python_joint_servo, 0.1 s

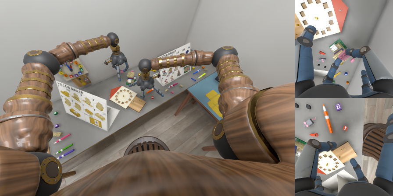R joints 38 80 -105 117 73 -81 -68, 555 -80 158, 0 0 -100, -87 50 0, 71, tips 0 -45 179, 146 0 158, 0 45 179, -146 0 157. L joints 22 85 -102 69 90 -78 -54, 812 103 184, -2 1 -100, 19 98 1, 25, tips 0 21 177, 116 0 177, 0 -23 177, -116 0 177. Torso joints 390. Base. Camera 104 -12 857, 48 -9 -87, -18 -98 0
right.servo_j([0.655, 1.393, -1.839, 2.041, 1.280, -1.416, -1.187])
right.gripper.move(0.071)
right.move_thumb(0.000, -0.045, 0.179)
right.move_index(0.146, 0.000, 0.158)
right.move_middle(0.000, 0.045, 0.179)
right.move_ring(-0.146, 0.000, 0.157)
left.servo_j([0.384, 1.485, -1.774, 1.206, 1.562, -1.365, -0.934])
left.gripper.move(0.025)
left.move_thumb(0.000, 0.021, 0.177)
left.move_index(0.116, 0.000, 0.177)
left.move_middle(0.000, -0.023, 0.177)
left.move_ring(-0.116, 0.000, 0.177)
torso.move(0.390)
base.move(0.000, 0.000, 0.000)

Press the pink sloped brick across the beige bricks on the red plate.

right.servo_j([0.656, 1.392, -1.840, 2.040, 1.279, -1.414, -1.187])
right.move_index(0.145, 0.000, 0.159)
right.move_ring(-0.146, 0.000, 0.158)
left.servo_j([0.285, 1.457, -1.771, 1.086, 1.543, -1.347, -1.035])
left.gripper.move(0.010)
left.move_thumb(0.000, -0.004, 0.161)
left.move_middle(0.000, 0.013, 0.153)
